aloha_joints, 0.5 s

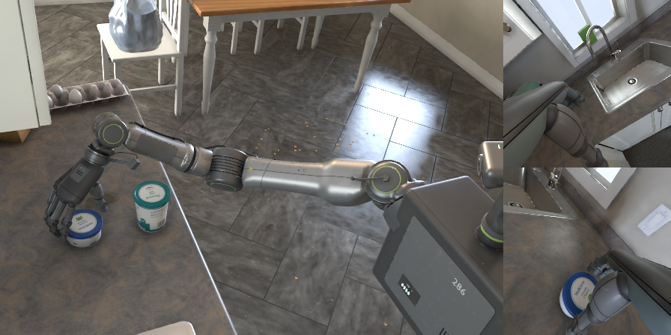R joints 53 50 59 63 -88 -34, 778 -540 55, 1 1 -100, 87 50 2, 114, tips 18 -10 148, 25 122 149, 5 121 149, -15 122 145, -33 121 124. L joints 23 135 124 119 -55 37, 442 405 329, 0 0 -100, -100 0 0, 114, tips 18 13 147, 25 -124 148, 5 -124 149, -15 -125 145, -33 -123 122. Torso joints 636. Camera 869 430 1073, -37 -66 -65, -91 39 12
[0.402, 2.362, 2.163, 2.077, -0.958, 0.649, 1.00, 0.018, 0.013, 0.147, 0.025, -0.124, 0.148, 0.005, -0.124, 0.149, -0.015, -0.125, 0.145, -0.033, -0.123, 0.122, 0.921, 0.878, 1.028, 1.103, -1.535, -0.589, 1.00, 0.018, -0.010, 0.148, 0.025, 0.122, 0.149, 0.005, 0.121, 0.149, -0.015, 0.122, 0.145, -0.033, 0.121, 0.124, 0.636]

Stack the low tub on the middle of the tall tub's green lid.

[0.402, 2.362, 2.163, 2.076, -0.958, 0.649, 1.00, 0.018, 0.013, 0.147, 0.025, -0.124, 0.148, 0.005, -0.124, 0.149, -0.015, -0.125, 0.145, -0.033, -0.123, 0.122, 0.920, 0.879, 1.029, 1.104, -1.535, -0.588, 0.69, 0.018, 0.002, 0.148, 0.025, 0.112, 0.149, 0.005, 0.105, 0.149, -0.015, 0.105, 0.145, -0.032, 0.113, 0.128, 0.636]
